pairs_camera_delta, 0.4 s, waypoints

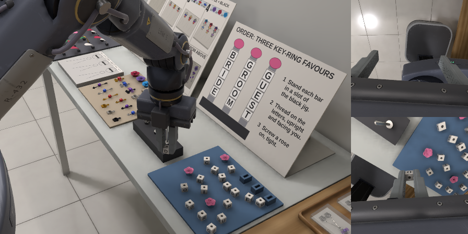R -18 62 846, 0 83 56, 95 18 -27, 13. L -342 -130 879, -1 83 56, 42 51 -75, 110. Base. Camera 615, 0 -83 -56

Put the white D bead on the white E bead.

R: position x=-20 y=-72 z=+36 rotation rx=-0.5 ry=+12.7 rz=+8.7 grip=-6 | L: position x=+0 y=+0 z=+1 rotation rx=+0.0 ry=+0.0 rz=+0.0 | base forward=+0 left=+0 turn_left=+0.0
